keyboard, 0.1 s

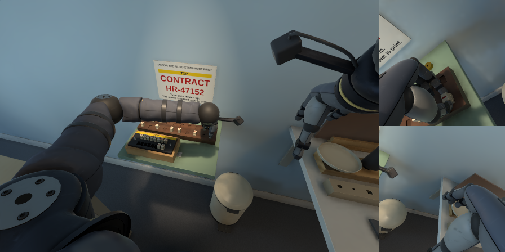R 227 223 217, 0 100 0, 52 0 85, 96, tips 15 -12 123, 21 106 124, 4 106 125, -13 107 122, -28 104 102. L 100 504 481, 0 100 -1, -24 0 -97, 4, tips 15 -32 124, 16 -58 125, 6 -43 72, -10 -40 64, -22 -39 58. Camera 1352, 0 69 73, 100 0 0

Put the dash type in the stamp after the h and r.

L> a1 r9 e1 x4 middle 0 0 -1 ring 0 0 -1
